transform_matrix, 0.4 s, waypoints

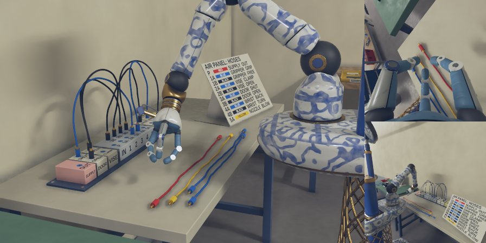R 490 215 104, 3 67 -74, 16 -73 -66, 24, tips 0 -20 146, 17 10 147, -17 10 147. Base. Camera 110 1279 530, 27 -92 -27, -96 -27 -3
matrix: 0.987 0.158 0.026 0.490 0.100 -0.733 0.673 0.215 0.125 -0.661 -0.740 0.104; gripper: 0.024; thumb: 0.000 -0.020 0.146; index: 0.017 0.010 0.147; middle: -0.017 0.010 0.147
base: 0.000 0.000 0.000

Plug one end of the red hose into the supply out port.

matrix: 0.997 -0.050 0.053 0.469 -0.073 -0.710 0.700 0.247 0.003 -0.702 -0.712 0.079; thumb: 0.000 -0.020 0.147; middle: -0.018 0.010 0.147
